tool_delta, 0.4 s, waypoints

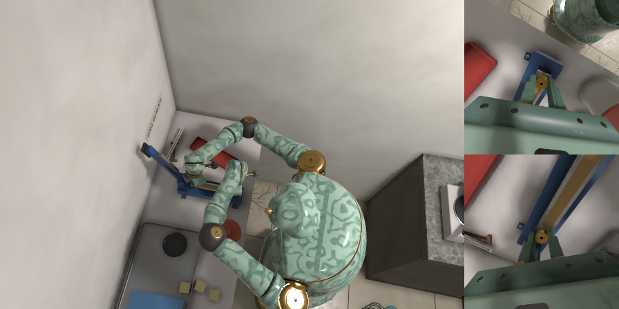R -129 1408 563, -7 100 1, 51 4 -86, 24. L 45 1408 528, 0 100 0, 4 0 -100, 23. Base. Camera 1494, 2 90 44, 100 -2 0

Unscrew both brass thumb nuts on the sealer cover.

R500500500501500397477 L499500500500500397477 B500500500
